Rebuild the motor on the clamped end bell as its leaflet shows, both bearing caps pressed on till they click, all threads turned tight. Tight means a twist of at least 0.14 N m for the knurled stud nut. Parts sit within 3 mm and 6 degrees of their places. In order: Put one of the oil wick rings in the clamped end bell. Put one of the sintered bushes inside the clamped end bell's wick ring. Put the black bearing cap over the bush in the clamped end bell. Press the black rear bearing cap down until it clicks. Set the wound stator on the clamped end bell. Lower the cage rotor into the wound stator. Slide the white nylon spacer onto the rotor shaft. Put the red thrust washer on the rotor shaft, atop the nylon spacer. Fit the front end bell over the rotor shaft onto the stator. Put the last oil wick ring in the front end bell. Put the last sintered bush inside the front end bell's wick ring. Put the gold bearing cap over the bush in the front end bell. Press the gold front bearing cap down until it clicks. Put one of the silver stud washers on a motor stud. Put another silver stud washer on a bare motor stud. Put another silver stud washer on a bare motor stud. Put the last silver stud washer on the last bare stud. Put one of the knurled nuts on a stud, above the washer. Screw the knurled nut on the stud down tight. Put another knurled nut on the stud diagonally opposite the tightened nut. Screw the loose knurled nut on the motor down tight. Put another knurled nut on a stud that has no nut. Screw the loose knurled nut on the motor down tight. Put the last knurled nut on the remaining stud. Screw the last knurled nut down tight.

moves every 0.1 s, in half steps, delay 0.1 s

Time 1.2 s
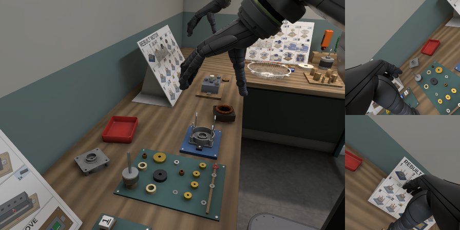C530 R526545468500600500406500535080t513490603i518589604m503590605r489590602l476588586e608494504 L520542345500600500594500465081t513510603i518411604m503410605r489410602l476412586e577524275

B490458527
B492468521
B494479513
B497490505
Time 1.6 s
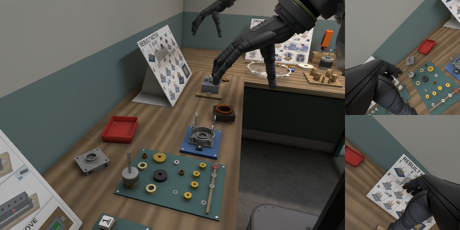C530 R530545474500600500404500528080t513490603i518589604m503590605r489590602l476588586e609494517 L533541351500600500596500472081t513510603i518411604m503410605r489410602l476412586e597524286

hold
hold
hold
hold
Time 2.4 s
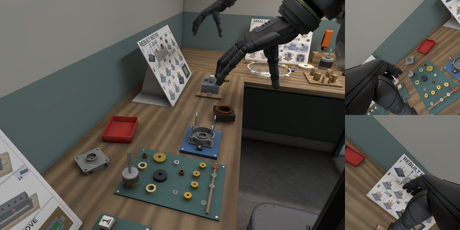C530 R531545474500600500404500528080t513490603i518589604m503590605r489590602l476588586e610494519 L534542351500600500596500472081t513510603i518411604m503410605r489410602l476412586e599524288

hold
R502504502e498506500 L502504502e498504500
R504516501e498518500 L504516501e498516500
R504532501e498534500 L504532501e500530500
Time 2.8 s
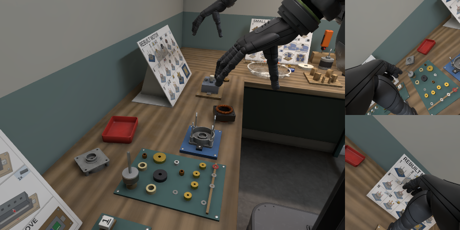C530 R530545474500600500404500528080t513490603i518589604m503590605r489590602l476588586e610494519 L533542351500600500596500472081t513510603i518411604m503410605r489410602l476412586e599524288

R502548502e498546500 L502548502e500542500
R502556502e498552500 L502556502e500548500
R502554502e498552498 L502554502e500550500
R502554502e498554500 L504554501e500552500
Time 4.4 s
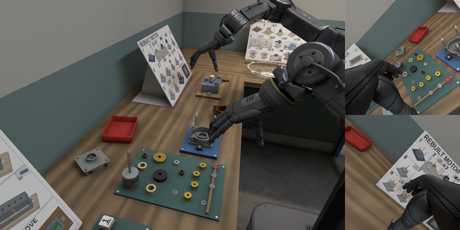C530 R531579474500600500404500528080t513490603i518589604m503590605r489590602l476588586e609526519 L534576351500600500596500472081t513510603i518411604m503410605r489410602l476412586e600556288

hold
R504502499
hold
L502500502
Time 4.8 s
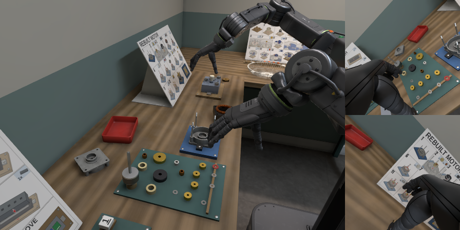C530 R531581474500600500404500528080t513490603i518589604m503590605r489590602l476588586e610530519 L534578350500600500596500472081t513510603i518411604m503410605r489410602l476412586e600560288

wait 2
R502500502 E505497
E525486
E551470
E568460
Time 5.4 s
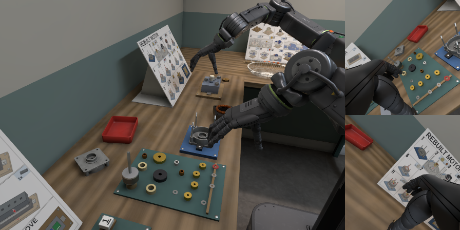C530 R531581474500600500404500528080t513490603i518589604m503590605r489590602l476588586e610530519 L534578351500600500596500472081t513510603i518411604m503410605r489410602l476412586e600560288

E564462
E542475
hold
hold
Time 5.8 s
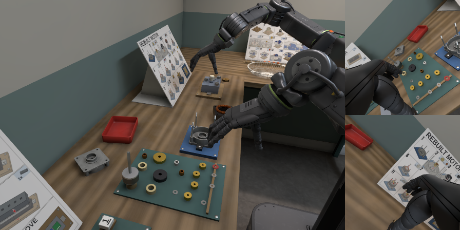C530 R531581474500600500404500528080t513490603i518589604m503590605r489590602l476588586e610530519 L534578351500600500596500472081t513510603i518411604m503410605r489410602l476412586e600560288

hold
hold
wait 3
Li499500500m500508500r500503501
Li497500500m500529494r500520500l501510505
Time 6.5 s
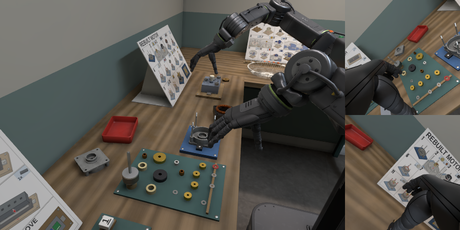C530 R531581474500600500404500528080t513490603i518589604m503590605r489590602l476588586e610530519 L534578351500600500596500472081t513510603i518411604m503411605r489410602l476412586e600560288

Li496500500m501547476r501549484l504536503
Li496500500m502543464r502552463l506553484
Lm502525467r502535457l505544462
Lm501508481
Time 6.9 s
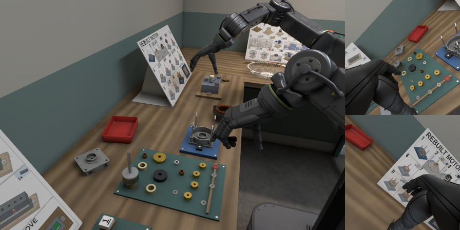C530 R531581474500600500404500528080t513490603i518589604m503590605r489590602l476588586e610530519 L534578351500600500596500472062t513510603i513411604m505460578r491463579l481458583e600560288

hold
Lm500500495
Lr500500498
L502500500r500500498l500500498
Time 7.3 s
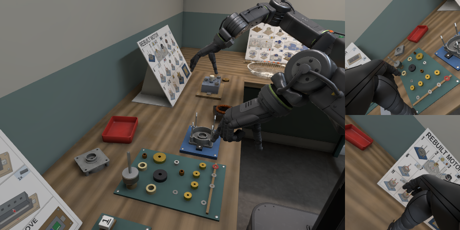C530 R531581474500600500404500528080t513490603i518589604m503590605r489590602l476588586e610530519 L534578351500600500596500472060t513511603i513412604m505463564r492467559l482468553e600560288

L498500496502498500500
L493504491504496498500
Re498502500 L486506484506494499500r500499499l500500499e500514500
L480510480510492497500e502520500
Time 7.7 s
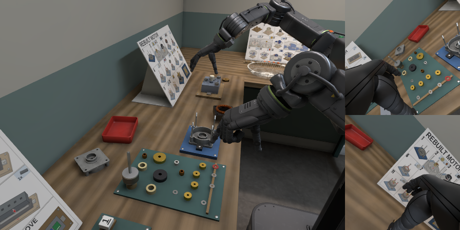C530 R531581474500600500404500528080t513490603i518589604m503590605r489590602l476588586e610530519 L533578350501600501596500474060t513511603i513412604m505463563r492467557l482468552e600560288

L476514477512490497500e502526502
L472520477514490497500r500500499l500499499e498532504
L466526478517490496500e493536505
L462532482519490496500e491540507
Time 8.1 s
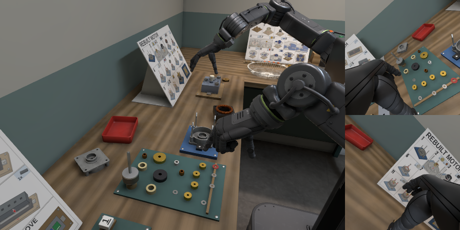C530 R531581474500600500404500528080t513490603i518589604m503590605r489590602l476588586e610530519 L528581346502600509598499479060t513511603i513412604m505463563r492467556l482467551e600564288

L457536490519492494500e485542511
L452542499519494494500e476544516
L449546511519496494500e466548523
L445548525517500496500e457546528
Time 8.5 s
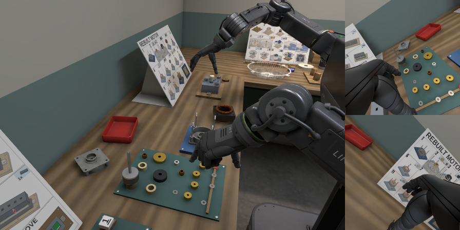C530 R531581474500600500404500528080t513490603i518589604m503590605r489590602l476588586e610530519 L521587345506598520598498483060t513511603i513412604m505463563r492467555l482467550e598571289

L442548538515502495500
L438544552512506497500e438528538
L437540562508510499500e433520541
L439532570502512500500e429510545
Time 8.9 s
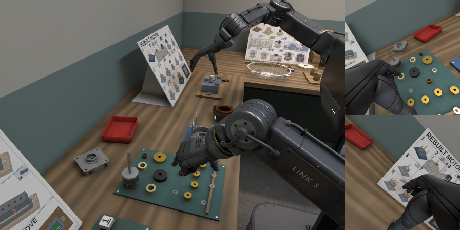C530 R531581474500600500404500528080t513490603i518589604m503590605r489590602l476588586e610530519 L511595351510596528598495481060t513511603i513412604m505463563r492467555l482467550e590577294

L440524574498514502500e427498549
L442514574493514505500e427484549
L443506569489514507500e431472547
L446498561483512508500e435460546
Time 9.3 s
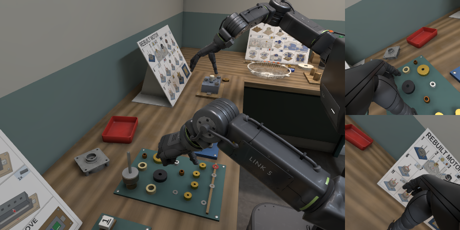C530 R530581474500600500404500528080t513490603i518589604m503590605r489590602l476588586e610530519 L500600363512596525596495473060t513511603i513412604m505463563r492467555l482467550e578578302

L449490551481510510500e441456544
L452484539479508512500e450452541
L455480528478508514500e458452536
L460476518478506514500e464452533
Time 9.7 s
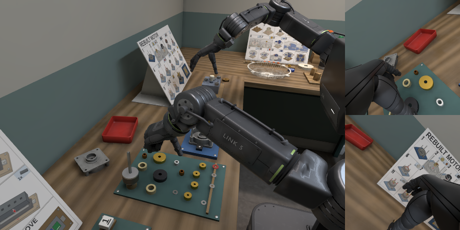C530 R530581474500600500404500528080t513490603i518589604m503590605r489590602l476588586e610530519 L491599370509599514595496468060t513511603i513412604m505463563r492467555l482467550e568571309

L465476510481504512500e473452525
L471476505483502510500e480456520
L478478502487500509500e484468518
L486482499489500507500e489478513
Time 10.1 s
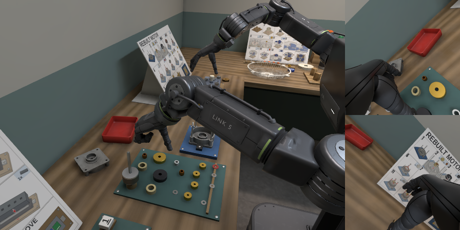C530 R531581474500600500404500528080t513490603i518589604m503590605r489590602l476588586e610530519 L485595372503600503594499465060t513511603i513412604m505463563r492467555l482467550e563563313

L492488499e493488509
Le495492506
hold
L502498500
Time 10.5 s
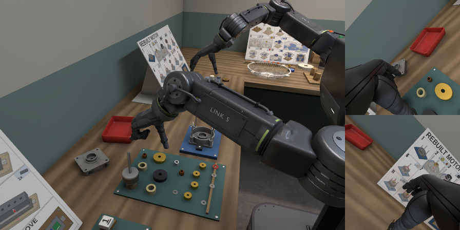C530 R531581474500600500404500528080t513490603i518589604m503590605r489590602l476588586e610530519 L483594371500600500594500465060t513511603i513412604m505463563r492467555l482467550e562560315

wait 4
L504496502
hold
hold
L504498500
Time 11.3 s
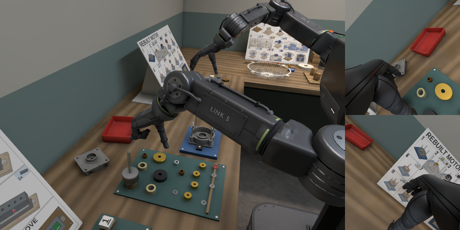C530 R531581474500600500404500528080t513490603i518589604m503590605r489590602l476588586e610530519 L483594371500600500594500465060t513511603i513412604m505463563r492467555l482467550e562560315

L504498500
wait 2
L498502502t500495501i500505501
L492508503t500490501i500511501
L485528507t500488501i500512501
L481550508t500487500i500508499
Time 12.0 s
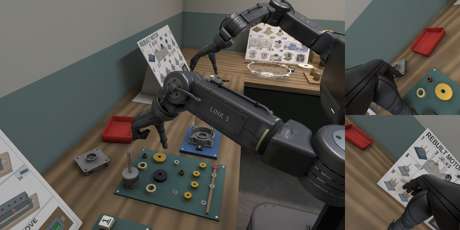C530 R531581474500600500404500528080t513490603i518589604m503590605r489590602l476588586e610530519 L483594372500600500594500465053t513506604i513418606m505463563r492467555l482467550e562560315

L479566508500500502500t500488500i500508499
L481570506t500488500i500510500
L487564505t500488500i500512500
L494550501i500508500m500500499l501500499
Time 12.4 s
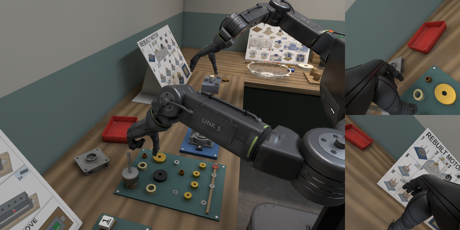C530 R530581474500600500404500528080t513490603i518589604m503590605r489590602l476588586e610530519 L479603373500600500594500465032t513491604i513430605m505463563r492467555l482467550e560564318

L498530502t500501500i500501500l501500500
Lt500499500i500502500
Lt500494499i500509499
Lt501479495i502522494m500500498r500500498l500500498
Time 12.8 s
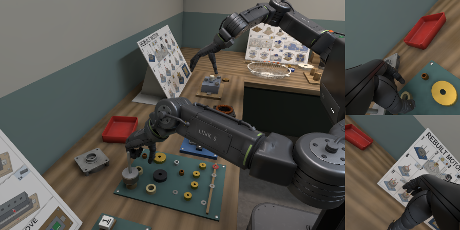C530 R531581474500600500404500528080t513490603i518589604m503590605r489590602l476588586e610530519 L478610373500600500594500465023t513486605i513437606m505463562r492467555l482467550e560566319

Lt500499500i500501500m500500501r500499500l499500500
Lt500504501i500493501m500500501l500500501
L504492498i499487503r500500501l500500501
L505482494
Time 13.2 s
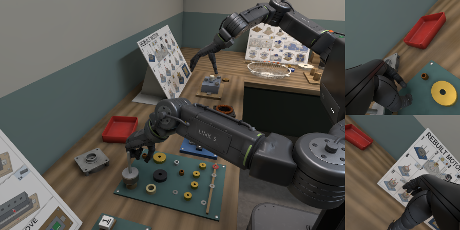C530 R531581474500600500404500528080t513490603i518589604m503590605r489590602l476588586e610530519 L478610373500600500594500465012t513478604i513444605m505463562r492466555l482467550e560566319

L505470488
L508464479
L509464475
L509470475
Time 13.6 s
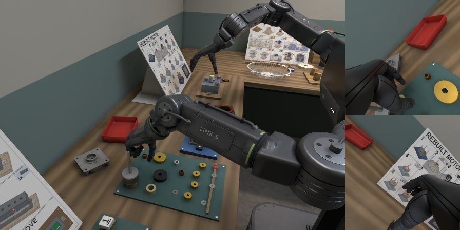C530 R531581474500600500404500528080t513490603i518589604m503590605r489590602l476588586e610530519 L479607371500600500594500465019t513482605i513439606m505463562r492466555l482467550e561565317

L506480483
L505488488
hold
hold
